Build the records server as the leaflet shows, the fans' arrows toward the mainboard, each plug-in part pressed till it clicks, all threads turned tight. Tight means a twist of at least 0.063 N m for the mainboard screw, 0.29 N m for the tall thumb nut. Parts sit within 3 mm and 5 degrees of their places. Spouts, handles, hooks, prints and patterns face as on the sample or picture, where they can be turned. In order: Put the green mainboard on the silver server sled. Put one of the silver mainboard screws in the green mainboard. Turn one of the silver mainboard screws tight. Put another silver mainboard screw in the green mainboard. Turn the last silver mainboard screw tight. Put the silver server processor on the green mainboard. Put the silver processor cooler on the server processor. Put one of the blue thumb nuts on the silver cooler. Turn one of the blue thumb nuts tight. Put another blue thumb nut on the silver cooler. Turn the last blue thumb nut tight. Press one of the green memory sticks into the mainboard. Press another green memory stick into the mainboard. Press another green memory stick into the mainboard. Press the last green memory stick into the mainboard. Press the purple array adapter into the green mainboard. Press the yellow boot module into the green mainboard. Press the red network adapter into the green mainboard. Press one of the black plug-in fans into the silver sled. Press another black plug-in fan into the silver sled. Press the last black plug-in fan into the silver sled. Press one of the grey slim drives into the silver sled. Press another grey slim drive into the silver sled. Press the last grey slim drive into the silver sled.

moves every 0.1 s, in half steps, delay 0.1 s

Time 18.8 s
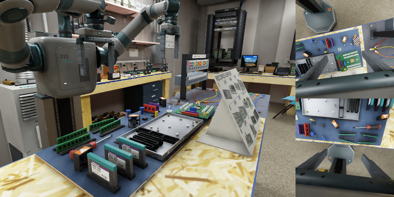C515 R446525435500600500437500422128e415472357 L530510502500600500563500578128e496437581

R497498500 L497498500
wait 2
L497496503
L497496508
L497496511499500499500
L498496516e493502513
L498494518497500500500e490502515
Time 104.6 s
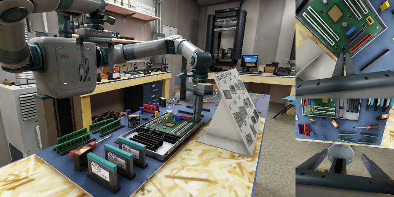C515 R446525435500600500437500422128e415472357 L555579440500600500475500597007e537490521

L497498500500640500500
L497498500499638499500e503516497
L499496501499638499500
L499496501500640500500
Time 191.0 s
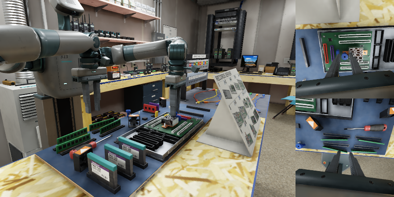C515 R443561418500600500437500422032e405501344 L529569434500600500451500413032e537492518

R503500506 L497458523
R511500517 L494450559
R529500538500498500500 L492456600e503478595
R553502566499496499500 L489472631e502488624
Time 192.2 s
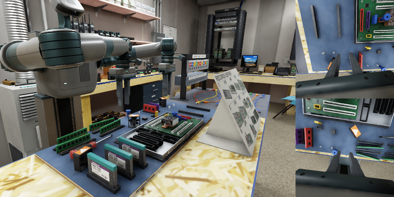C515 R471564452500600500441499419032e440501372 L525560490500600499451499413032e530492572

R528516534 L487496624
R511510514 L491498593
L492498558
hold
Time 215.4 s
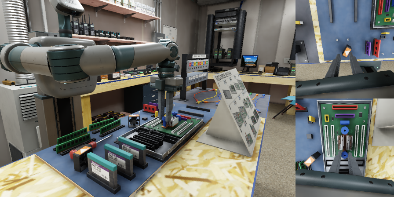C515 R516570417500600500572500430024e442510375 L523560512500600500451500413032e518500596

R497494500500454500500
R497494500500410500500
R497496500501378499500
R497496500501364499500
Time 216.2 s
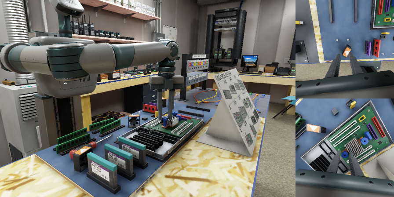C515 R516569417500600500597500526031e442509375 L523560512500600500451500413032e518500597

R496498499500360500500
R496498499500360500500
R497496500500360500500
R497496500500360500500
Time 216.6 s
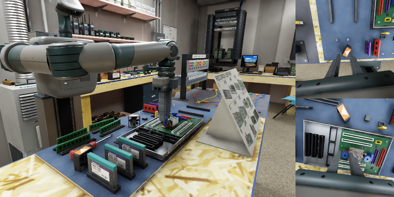C515 R516569417500600500546500589031e442508375 L523560512500600500451500413032e518500597

R497498500500360500500
R497498500501360499500
R497498500501360499500
R497498500501360499500
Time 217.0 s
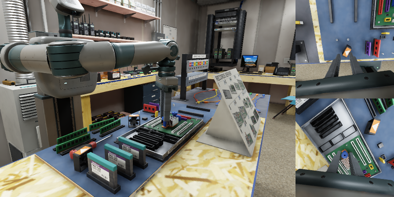C515 R516569417500600500466500594031e442508375 L523560512500600500451500413032e518500597

R497498500499360499500
R497498500499360499500
R497498500499360499500
R497498500500358500500
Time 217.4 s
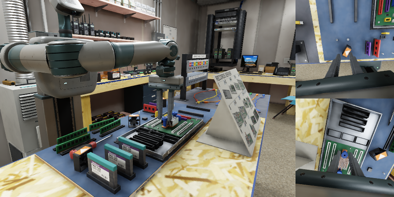C515 R516569417500600500408500538031e442507374 L523560512500600500451500413032e518500597

R497498500500358500500
R499498499500360500500
R497498500500360500500
R497500500500360500500
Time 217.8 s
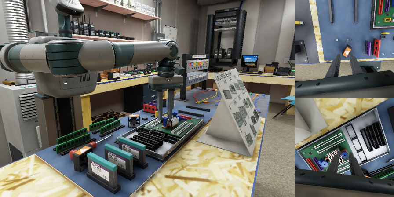C515 R516569417500600500410500457031e442507374 L523560512500600500451500413032e518500597

R497502500500360500500
R497502500500360500500
R497502500499362499500
R497500500499392499500
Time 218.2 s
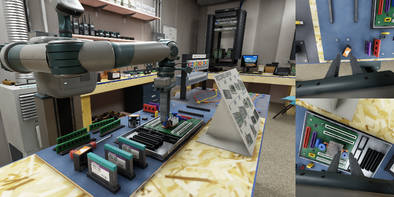C515 R516569417500600500470500405031e442507374 L523560512500600500451500413032e518500597

R497498500499436499500
hold
R497498500500494500500
hold
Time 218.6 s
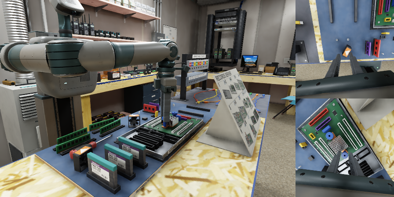C515 R516570417500600500518500402031e442507374 L523560512500600500451500413032e518500597

hold
R496498499500512500469
R496496499500530500500
R496496499500568500500
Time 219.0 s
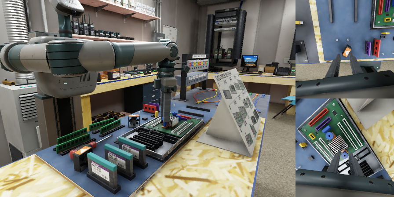C515 R516570417500600500512500401024e442507374 L523560512500600500451500413032e518500597

R496496499500606500500
R496496499500632500500
R497496500500642500500
R497496500500644500500e504512504
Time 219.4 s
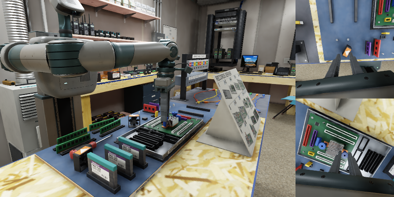C515 R516570417500600500455500410023e442507374 L523560512500600500451500413032e518500597

R497496500500644500500
R497496500500644500500
R497496500500644500500
R497498500500644500500
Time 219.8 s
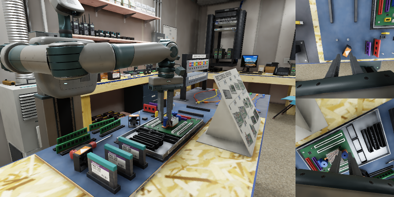C515 R516570417500600500403500475023e442508374 L523560512500600500451500413032e518500596

R496498499500644500500
R496498499501646499500
R496498499501646499500
R497498500500646500500
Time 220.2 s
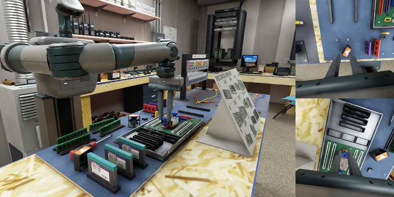C515 R516570417500600500417500556023e442509375 L523560512500600500451500413032e518500596

R497498500500644500500
R497498500500644500500
R497498500500644500500
R497498500500644500500
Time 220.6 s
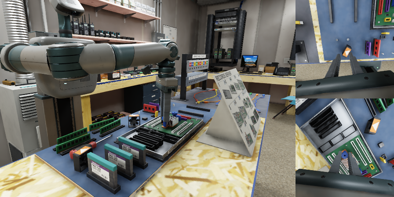C515 R516570417500600500488500599023e442509375 L523560512500600500451500413032e518500596

R496498499500644500500
R496498499500646500500
R496498499500646500500
R496498499500646500500
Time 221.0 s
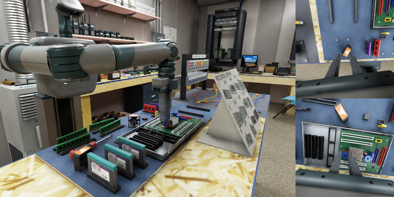C515 R516570417500600500567500574023e442509375 L523560512500600500451500413032e518500596

R497498500500644500500
R497498500500644500500
R497498500500644500500
R497498500500644500500
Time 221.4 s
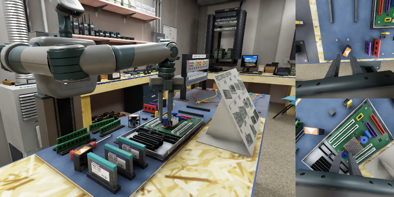C515 R516570417500600500600500498023e442510375 L523560512500600500451500413032e518500596

R496498499500638500500
R496498499500598500500
R496498499500552500500
hold
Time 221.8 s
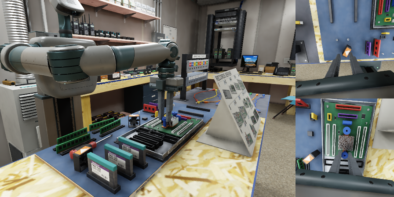C515 R516570417500600500574500433023e442511375 L523560512500600500451500413032e518500596

hold
hold
hold
R496496499500500500510
R496494499500492500507
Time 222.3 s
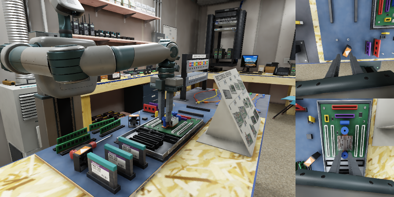C515 R516570417500600500572500430023e442511375 L523560512500600500451500413032e518500596

R497494500500454500500
R499494501500410500500
R499496501500376500500
R497496500501364499500
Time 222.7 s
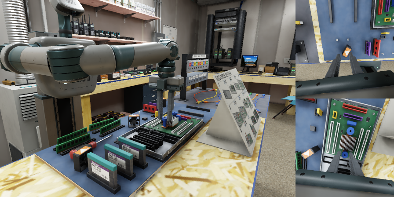C515 R516569417500600500590500456030e442510375 L523560512500600500451500413032e518500596

R497498500501360499500
R496498499501360499500
R497498500499360499500
R497498500499360499500
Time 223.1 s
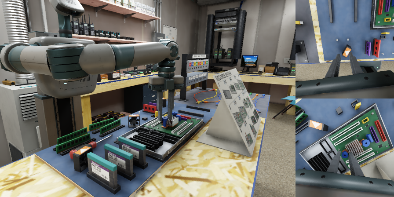C515 R516569417500600500593500536030e442509375 L523560512500600500451500413032e518500596

R497498500499360499500
R497498500500360500500
R497496500500360500500
R497496500500360500500
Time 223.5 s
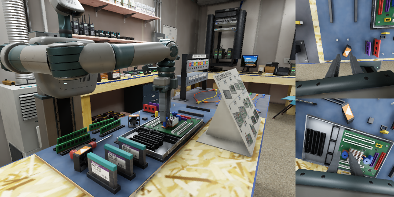C515 R516569417500600500527500596030e442508375 L523560512500600500451500413032e518500597

R497498500500360500500
R497498500500360500500
R497498500500360500500
R497498500501360499500
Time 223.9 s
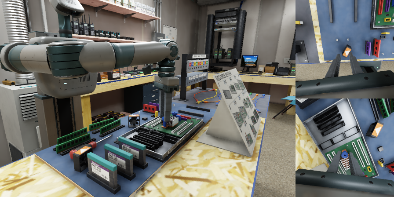C515 R516569417500600500457500590030e442508375 L523560512500600500451500413032e518500596

R497498500500360500500
R497498500500360500500
R497498500500358500500
R497498500500358500500
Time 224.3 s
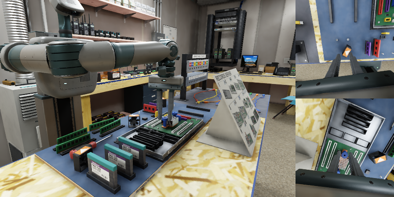C515 R516569417500600500404500529030e442507374 L523560512500600500451500413032e518500596

R497498500500360500500
R497498500500360500500
R497498500500360500500
R497500500500360500500
